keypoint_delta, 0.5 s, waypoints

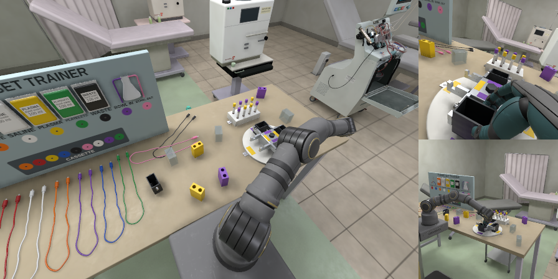R 357 594 488, -45 86 -24, -47 0 88, 31, tips 12 17 105, 18 61 105, 3 61 106. Base. Camera 672, 0 76 66, 100 0 0

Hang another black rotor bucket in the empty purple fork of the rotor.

R500511500503500495498500504t500497500i500503500m500503500 B500501500
